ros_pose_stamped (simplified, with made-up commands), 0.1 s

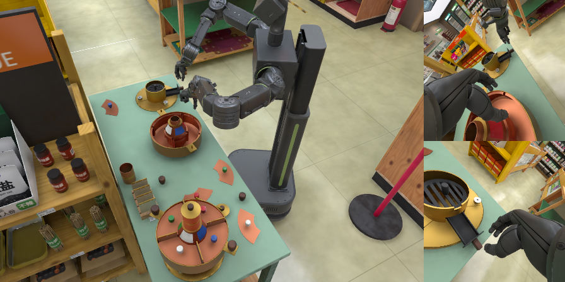R 510 -188 90, -3 21 -98, 67 -72 -17, 22, tips 13 22 104, 20 56 105, 5 57 105, -8 34 55, -18 32 50. L 416 121 173, 0 0 -100, -70 72 0, 51, tips 12 -7 104, 20 -71 105, 5 -71 105, -8 -33 56, -18 -33 50. Base. Camera 246 1269 1170, 4 -68 -74, -100 -7 1
right_pose: {position: {x: 0.5096, y: -0.1878, z: 0.0900}, orientation: {x: -0.928, y: -0.358, z: -0.022, w: 0.103}}
right_gripper: {position: 0.0223}
right_thumb: {thumb_x: 0.0126, thumb_y: 0.0216, thumb_z: 0.1043}
right_index: {index_x: 0.0201, index_y: 0.0563, index_z: 0.1052}
right_middle: {middle_x: 0.0052, middle_y: 0.0567, middle_z: 0.1051}
right_ring: {ring_x: -0.0084, ring_y: 0.0335, ring_z: 0.0553}
right_little: {little_x: -0.0182, little_y: 0.0324, little_z: 0.0497}
left_pose: {position: {x: 0.4162, y: 0.1206, z: 0.1729}, orientation: {x: -0.376, y: 0.927, z: -0.001, w: 0.000}}
left_gripper: {position: 0.0508}
left_thumb: {thumb_x: 0.0123, thumb_y: -0.0075, thumb_z: 0.1045}
left_index: {index_x: 0.0200, index_y: -0.0708, index_z: 0.1052}
left_middle: {middle_x: 0.0051, middle_y: -0.0709, middle_z: 0.1052}
left_ring: {ring_x: -0.0084, ring_y: -0.0334, ring_z: 0.0557}
left_little: {little_x: -0.0176, little_y: -0.0329, little_z: 0.0499}
base: {forward: 0.0000, left: 0.0000, turn_left: 0.000}

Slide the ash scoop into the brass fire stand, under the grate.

right_pose: {position: {x: 0.5095, y: -0.1773, z: 0.0764}, orientation: {x: -0.957, y: -0.263, z: -0.036, w: 0.112}}
right_gripper: {position: 0.0226}
right_thumb: {thumb_x: 0.0128, thumb_y: 0.0214, thumb_z: 0.1041}
right_index: {index_x: 0.0201, index_y: 0.0561, index_z: 0.1057}
right_middle: {middle_x: 0.0051, middle_y: 0.0562, middle_z: 0.1048}
right_ring: {ring_x: -0.0084, ring_y: 0.0340, ring_z: 0.0550}
right_little: {little_x: -0.0179, little_y: 0.0322, little_z: 0.0495}
left_pose: {position: {x: 0.4162, y: 0.1206, z: 0.1727}, orientation: {x: -0.376, y: 0.927, z: -0.001, w: 0.001}}
left_gripper: {position: 0.0504}
left_thumb: {thumb_x: 0.0124, thumb_y: -0.0069, thumb_z: 0.1045}
left_index: {index_x: 0.0200, index_y: -0.0707, index_z: 0.1052}
left_middle: {middle_x: 0.0051, middle_y: -0.0708, middle_z: 0.1052}
left_ring: {ring_x: -0.0085, ring_y: -0.0334, ring_z: 0.0556}
left_little: {little_x: -0.0173, little_y: -0.0329, little_z: 0.0501}
